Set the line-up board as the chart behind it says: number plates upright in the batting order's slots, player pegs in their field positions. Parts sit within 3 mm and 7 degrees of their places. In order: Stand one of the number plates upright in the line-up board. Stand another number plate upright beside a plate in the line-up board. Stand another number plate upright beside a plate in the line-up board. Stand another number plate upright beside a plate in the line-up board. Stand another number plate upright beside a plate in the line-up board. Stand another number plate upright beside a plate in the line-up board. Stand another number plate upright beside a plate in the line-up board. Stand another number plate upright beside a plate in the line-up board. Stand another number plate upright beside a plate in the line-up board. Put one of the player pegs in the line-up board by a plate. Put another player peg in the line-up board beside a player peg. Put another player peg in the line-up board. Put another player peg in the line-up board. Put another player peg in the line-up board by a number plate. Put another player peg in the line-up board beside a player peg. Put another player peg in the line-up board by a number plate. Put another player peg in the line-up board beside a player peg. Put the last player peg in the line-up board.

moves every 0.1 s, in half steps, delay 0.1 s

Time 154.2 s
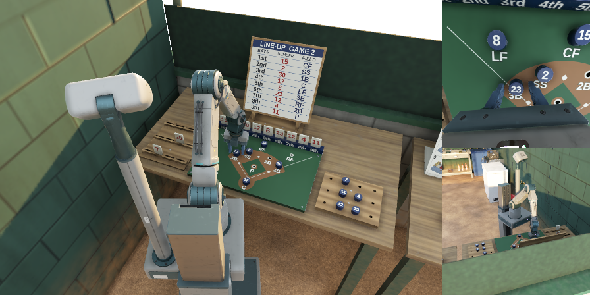C546 R506789523501600500596499473052e481657479

R561460452
R583484435
R594498429
R594502426
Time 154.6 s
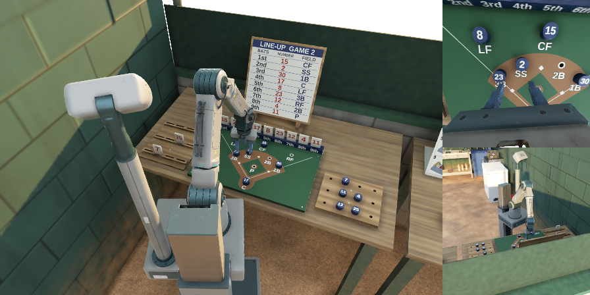C546 R517781515500600500596500473052e487651471

R591502427
R593502428
R594500429
R593502428
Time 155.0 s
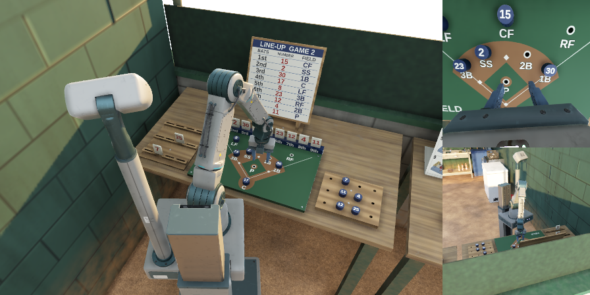C546 R533781502500600500596500473052e499650465

R593502428
R593502428
R593500428
R593500428
